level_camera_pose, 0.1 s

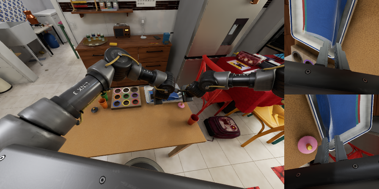R 291 561 464, -5 87 48, -10 -49 87, 14. L 95 562 441, -5 88 48, 11 48 -87, 14. Base. Camera 633, 0 76 65, 100 0 0
R573640366495587548490451587014 L524640360495588548511548413014 B500500500

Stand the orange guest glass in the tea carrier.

R573636364495587548490451587014 L524637358495588548511548413014
